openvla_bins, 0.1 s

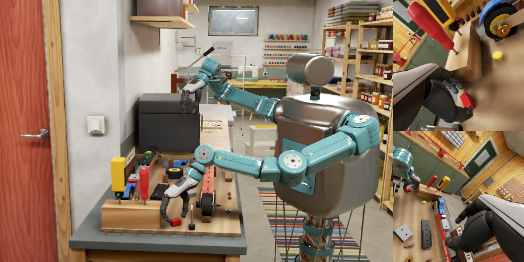R -31 -83 1706, -14 99 9, -72 -4 -69, 21, tips 15 22 125, 15 72 126, 6 44 74. L -69 282 1376, -1 98 21, 86 -10 51, 43, tips 15 -17 125, 24 -76 125, 6 -76 125. Base. Camera 1495, 1 -98 -21

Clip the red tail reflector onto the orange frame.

128 128 128 128 128 128 57 128 128 128 128 128 128 128 128 128 128 130 129 128 128 128 117 128 128 128 128 128 128 128 128 128 128 128 128
